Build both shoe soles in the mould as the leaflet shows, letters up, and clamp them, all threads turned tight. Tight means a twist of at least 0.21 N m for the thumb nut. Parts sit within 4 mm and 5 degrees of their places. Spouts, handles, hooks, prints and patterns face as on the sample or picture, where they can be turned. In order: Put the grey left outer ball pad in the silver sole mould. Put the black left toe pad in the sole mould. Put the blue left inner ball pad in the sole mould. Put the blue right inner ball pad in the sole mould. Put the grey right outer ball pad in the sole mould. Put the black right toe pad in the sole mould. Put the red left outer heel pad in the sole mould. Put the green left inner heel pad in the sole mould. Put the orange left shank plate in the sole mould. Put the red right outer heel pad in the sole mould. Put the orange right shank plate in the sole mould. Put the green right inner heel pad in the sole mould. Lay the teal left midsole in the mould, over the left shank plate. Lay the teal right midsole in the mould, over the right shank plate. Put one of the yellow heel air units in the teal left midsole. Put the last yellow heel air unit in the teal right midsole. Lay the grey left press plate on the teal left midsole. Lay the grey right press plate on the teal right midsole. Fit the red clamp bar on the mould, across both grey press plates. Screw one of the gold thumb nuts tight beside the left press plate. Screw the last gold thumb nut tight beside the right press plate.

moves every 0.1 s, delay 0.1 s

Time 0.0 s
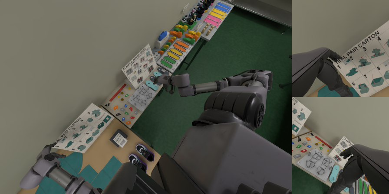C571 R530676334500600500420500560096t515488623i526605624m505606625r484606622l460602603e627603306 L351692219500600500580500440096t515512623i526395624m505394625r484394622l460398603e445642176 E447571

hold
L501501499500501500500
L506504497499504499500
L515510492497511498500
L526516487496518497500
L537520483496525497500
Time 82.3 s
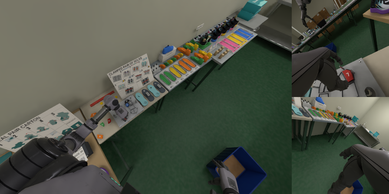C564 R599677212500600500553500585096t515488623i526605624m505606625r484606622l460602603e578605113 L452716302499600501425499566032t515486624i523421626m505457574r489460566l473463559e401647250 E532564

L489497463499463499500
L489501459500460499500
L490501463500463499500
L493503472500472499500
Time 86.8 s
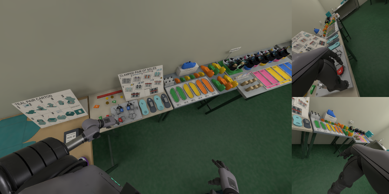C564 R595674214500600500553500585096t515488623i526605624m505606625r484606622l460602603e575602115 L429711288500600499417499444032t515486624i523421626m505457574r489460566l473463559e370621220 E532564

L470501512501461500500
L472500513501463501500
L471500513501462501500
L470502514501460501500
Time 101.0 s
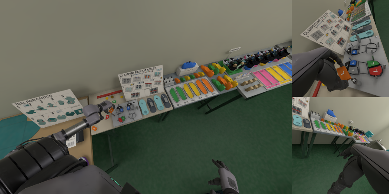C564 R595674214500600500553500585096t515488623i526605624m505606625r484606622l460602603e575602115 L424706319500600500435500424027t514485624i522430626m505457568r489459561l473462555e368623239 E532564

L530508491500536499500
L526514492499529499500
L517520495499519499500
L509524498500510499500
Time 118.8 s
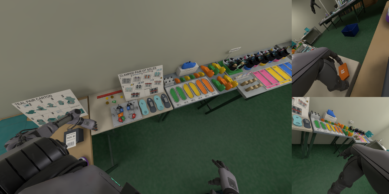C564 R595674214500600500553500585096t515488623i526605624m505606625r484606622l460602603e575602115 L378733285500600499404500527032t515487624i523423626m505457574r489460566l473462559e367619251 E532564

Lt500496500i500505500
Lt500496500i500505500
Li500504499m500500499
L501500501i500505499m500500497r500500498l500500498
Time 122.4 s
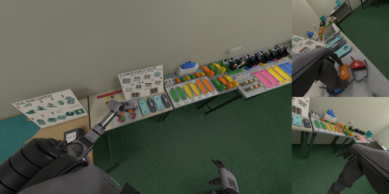C564 R595674214500600500553500585096t515488623i526605624m505606625r484606622l460602603e575602115 L463724323500600499407500464027t515484624i523427626m505457568r488459561l473462555e411650247 E532564

L501511500
L500506500
L500504500
hold
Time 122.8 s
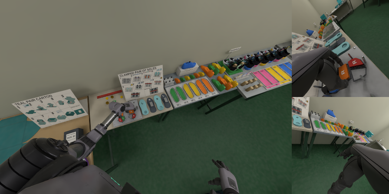C564 R595674214500600500553500585096t515488623i526605624m505606625r484606622l460602603e575602115 L463729324501600500407500463027t515484624i523427626m505457568r488459561l473462555e413651247 E532564

hold
hold
Lt501496500i500504499
Lt500499500i500501500
Lt500501500i500499500
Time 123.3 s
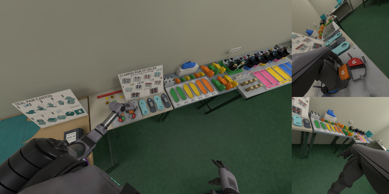C564 R595674214500600500553500585096t515488623i526605624m505606625r484606622l460602603e575602115 L463729324500600500407500463027t515484624i523427626m505457568r488459561l473462555e413651247 E532564

hold
Lt500501500i500499500
Lt500501500i500499500
Lt500503500i500497500
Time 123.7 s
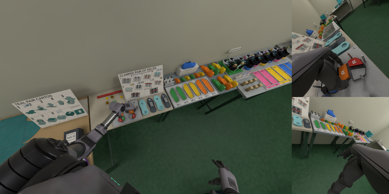C564 R595674214500600500553500585096t515488623i526605624m505606625r484606622l460602603e575602115 L463729324500600500407500463029t515485624i523426626m505457568r488459561l473462555e413651247 E532564

Lt500504500i500494500m500500502r500500502l500500501
Lt500503500m500500504r500501503l500501503
Lt500501500m500500504r500501504l500501504
L500499500t500499500m500500503
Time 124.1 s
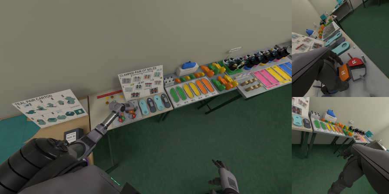C564 R595674214500600500553500585096t515488623i526605624m505606625r484606622l460602603e575602115 L463729324500600500407500463035t515489624i523421626m505457570r489459562l473462556e413651247 E532564

L500495500m500500502r500500502l500500502
L499489501500499500500
L495481503500496500500m500500501r500500501
L489476506500492500500
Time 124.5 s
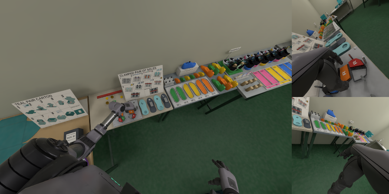C564 R596675212500600500553500585096t515488623i526605624m505606625r484606622l460602603e576603113 L464728322500600500407500462035t515488624i523420626m505457573r489460565l473462559e413651245 E532564

L477480513500483500500
L467488519500475500500
L460495523500470500500
L457498525501467500500
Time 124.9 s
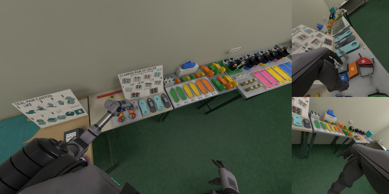C564 R595675212500600500553500585096t515488623i526605624m505606625r484606622l460602603e576603113 L455720327500600500418500443035t515488624i523420626m505457574r489460566l473462559e404649243 E532564

L455500525501465501500
L454501526501465501500
L454501526500465501500
L454502526500465500500
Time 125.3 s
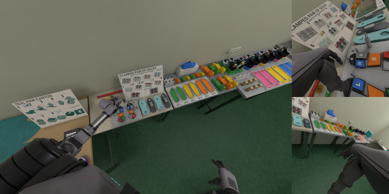C564 R595674214500600500553500585096t515488623i526605624m505606625r484606622l460602603e575602115 L437719339500600500453500412035t515488624i523420626m505457574r489460566l473462559e397645246 E532564

L456506525501466501500
L460512523501469501500
L471520517501477501500
L482524510500486501500
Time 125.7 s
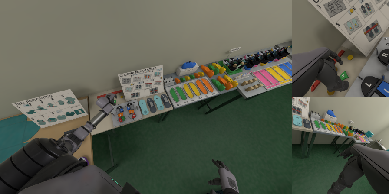C564 R595674214500600500553500585096t515488623i526605624m505606625r484606622l460602603e575602115 L419721349501600500498500400035t515488624i523420626m505457574r489460566l473462559e397644251 E532564

L493522504500493501500
L498516501
L500508500
L499503500
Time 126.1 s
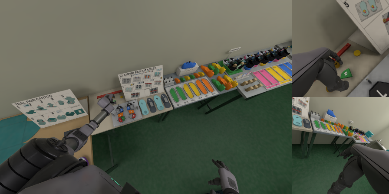C564 R595674214500600500553500585096t515488623i526605624m505606625r484606622l460602603e575602115 L415729352500600500511500401035t515488624i523420626m505457574r489460566l473462559e403646255 E532564

hold
hold
hold
L501503500t500499500i500502500
L502507500t500495500i499505500
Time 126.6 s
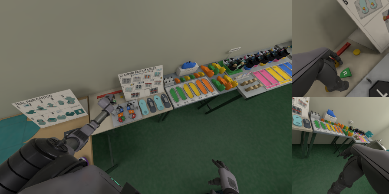C564 R595674214500600500553500585096t515488623i526605624m505606625r484606622l460602603e575602115 L414730352500600500511500401035t515488624i523420626m505457574r489460566l473462559e404646255 E532564

L502508500
L500508499499500500500t500496500i499505500
L499506500t500496500i499504500
L500504500
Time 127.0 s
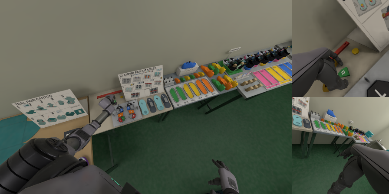C564 R596675212500600500553500585096t515488623i526605624m505606625r484606622l460602603e576603113 L415734350500600500511500401028t515484624i523425626m505457574r489460566l473462559e406648254 E532564

Lt500499500i500502500
Lt500496500i499505499m500500498r500500499l500500499
Lt500498500i500501500m500500501r500500501l500500501
Li500499500m500500501
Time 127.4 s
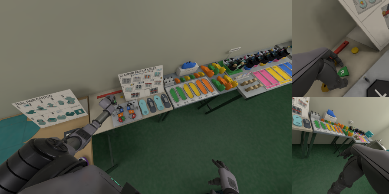C564 R595674214500600500553500585096t515488623i526605624m505606625r484606622l460602603e575602115 L415733352500600500511500401024t515481624i523428626m505457574r489460566l473462559e406647257 E532564

Lt500499500i500501500r500500501l500500501
Lt500496500i500505500
Lt500495500i500505500
Lt500495500i500505500
Lt500495500i500505500
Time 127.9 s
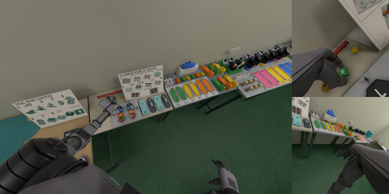C564 R595674214500600500553500585096t515488623i526605624m505606625r484606622l460602603e575602115 L415733352500600500511500401016t515476624i522433626m505457574r489460567l473462560e406647256 E532564

Lt500496500i500505500
Lt500495500i500505500
Lt501497499i500503499m500500499r500500499l500500499
Lt501496499i500505498m500500497r500500497l500500498
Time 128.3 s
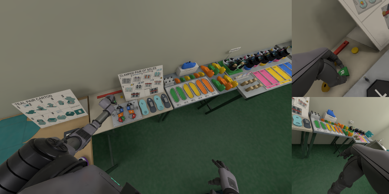C564 R595674214500600500553500585096t515488623i526605624m505606625r484606622l460602603e575602115 L415733352500600500511500401011t515472625i522436626m505457574r489460567l473462560e406647256 E532564

Lt501494499i500507498l500500497
Lm500500497r500500497
Lm500500497r500500497l500500498
hold
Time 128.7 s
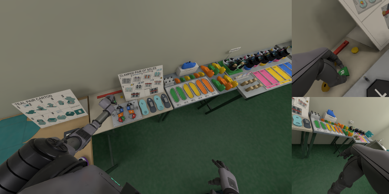C564 R595674214500600500553500585096t515488623i526605624m505606625r484606622l460602603e575602115 L415733352500600500511500401010t515472625i522437626m505457571r489460563l473462557e406647256 E532564

L500500500m500500498r500499498l500499498
L500495500
L500488500
L501476499500499500500
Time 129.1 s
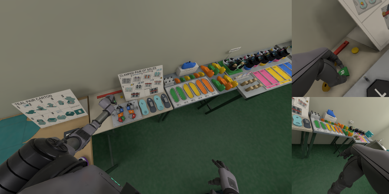C564 R596675212500600500553500585096t515488623i526605624m505606625r484606622l460602603e576603113 L415733350500600499511500401010t515472625i522437626m505457569r489459561l473461555e406648254 E532564

L504468496500496500500
L513467489500487500500
L523472481500476499500
L534483472500465499500
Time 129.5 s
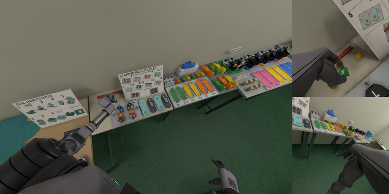C564 R595674214500600500553500585096t515488623i526605624m505606625r484606622l460602603e575602115 L418720349500600500523500403010t515472625i522437626m505457569r488459561l473461555e400646252 E532564

L539493467500458500500
L543499465500455500500
L544500464500454500500
L543500464499454500500
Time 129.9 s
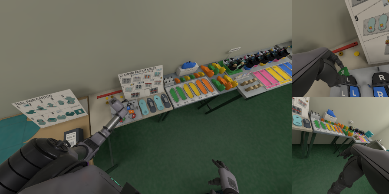C564 R596675212500600500553500585096t515488623i526605624m505606625r484606622l460602603e576603113 L434718334501600501573500431010t515472625i522437626m505457569r488459561l473461555e419653242 E532564

L544501464499454501500
L545501464499454501500
L544501464499455500500
L538501468499460500500
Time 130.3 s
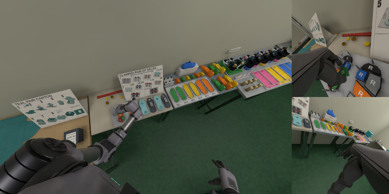C564 R596675212500600500553500585096t515488623i526605624m505606625r484606622l460602603e576603113 L451718319500600501599500488010t515472625i522437626m505457569r488459561l473461555e443654241 E532564

L531503474499467500500
L520506484499479500500
L510509492499490500500
L503507498
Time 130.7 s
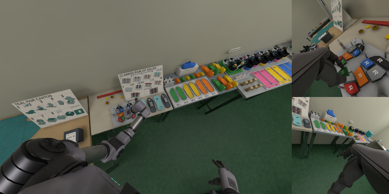C564 R596675212500600500553500585096t515488623i526605624m505606625r484606622l460602603e576603113 L461719310500600501596500528010t515472625i522437626m505457569r488459561l473461555e455652244 E532564

hold
L501501500
hold
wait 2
L499504501500499495500
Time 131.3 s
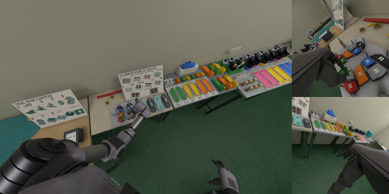C564 R595674214500600500553500585096t515488623i526605624m505606625r484606622l460602603e575602115 L461720311500600500596500529010t515472625i522437626m505457569r488459561l473461555e455651247 E532564

L498509501501499490500
L496515501502499488500
L496518500502499489500
L498515501501499493500
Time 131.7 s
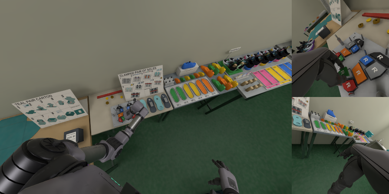C564 R595674214500600500553500585096t515488623i526605624m505606625r484606622l460602603e575602115 L461723312511599501595489530010t515472625i522437626m505457569r488459561l473461555e451652245 E532564

L499510501
L500506500
L500504499
hold
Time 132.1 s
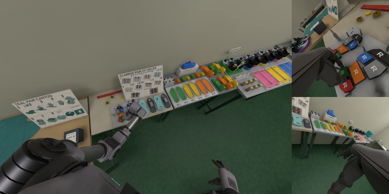C564 R595674214500600500553500585096t515488623i526605624m505606625r484606622l460602603e575602115 L461728312517598502594483531010t515472625i522437626m505457569r488459561l473461555e449652246 E532564

hold
hold
Lt501497499i500503499
Lt500501500i500501500
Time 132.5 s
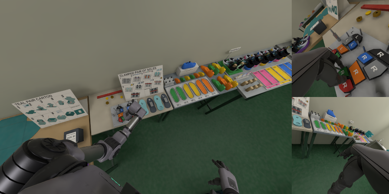C564 R595674214500600500553500585096t515488623i526605624m505606625r484606622l460602603e575602115 L460728312517598503594483531010t515472625i522437626m505457569r488459561l473461555e449652246 E532564

Li500499500
hold
Lt500501500i500499500
Lt500502500i500499500
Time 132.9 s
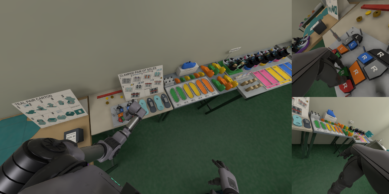C564 R595674214500600500553500585096t515488623i526605624m505606625r484606622l460602603e575602115 L460728312517598503594483531012t514473625i522436626m505457569r488459561l473461555e449652246 E532564

Lt500506500i500495500
Lt500507500i500495500m500500503r500501503l500501502
Lm500500504r500501504l500501503
Lt501504500m500500504r500501504l500501504
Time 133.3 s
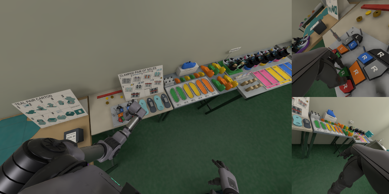C564 R595674214500600500553500585096t515488623i526605624m505606625r484606622l460602603e575602115 L460728312517598503594483531015t514475625i522433626m505457569r488459561l473461555e449652246 E532564

Lt500499500m500500503
Lt500497500r500500502
L501497501500500501500i500498500
L502491504499501504500
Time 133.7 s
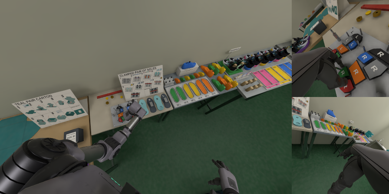C564 R596675212500600500553500585096t515488623i526605624m505606625r484606622l460602603e576603113 L461729310517599503594483531019t515479625i522431626m505457574r489460565l473463559e449653244 E532564

L504481508499502508500i500499500
L506471511498502511500i500501500
L506469510498502511500
L504476507499501508500
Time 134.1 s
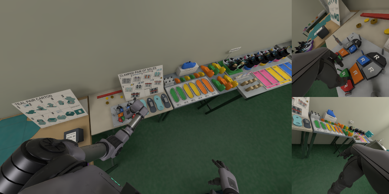C564 R595674214500600500553500585096t515488623i526605624m505606625r484606622l460602603e575602115 L462721314508600501595493529019t515477625i523430626m505457574r489460566l473463559e453651248 E532564

L501487502
L500494501
hold
hold
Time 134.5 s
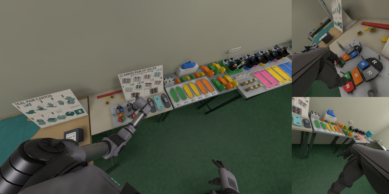C564 R595674214500600500553500585096t515488623i526605624m505606625r484606622l460602603e575602115 L462714316501600500596500528018t515477625i522431626m505457574r489460566l473463559e456650250 E532564

hold
B502497502
B507489507
B516477513
